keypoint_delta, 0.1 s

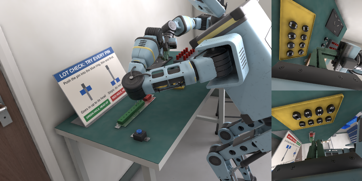R 106 430 1249, -25 65 -72, 95 1 -32, 5. L 91 412 1225, 20 78 60, 25 -63 73, 3. Base. Camera 575, -7 44 90, 99 16 0

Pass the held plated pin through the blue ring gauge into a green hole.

R500500500493500503507500498 L500500500499503496501497503 B500500500
